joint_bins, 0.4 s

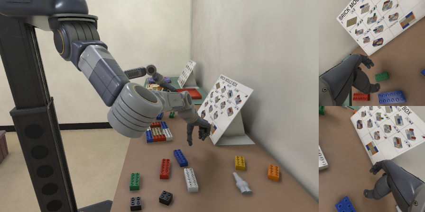R joints 65 60 -110 95 37 -41 34, 496 -203 59, 1 1 -100, 95 31 1, 58, tips 15 10 124, 23 83 125, 6 83 125, -10 40 66, -21 40 59. L joints 52 41 -68 85 38 -63 -1, 563 220 107, 0 0 -100, -95 32 0, 58, tips 15 -10 124, 23 -83 125, 6 -83 125, -10 -40 66, -21 -39 59. Torso joints 638. Base. Camera 97 -820 465, 33 89 -32, 93 -36 -3

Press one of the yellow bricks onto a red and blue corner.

122 118 151 109 105 102 169 153 128 128 128 128 128 128 128 128 128 128 128 128 128 128 128 128 128 128 128 128 128 128 154 128 128 128 128 128 128 128 128 128 128 128 128 128 128 128 128 128 128 128
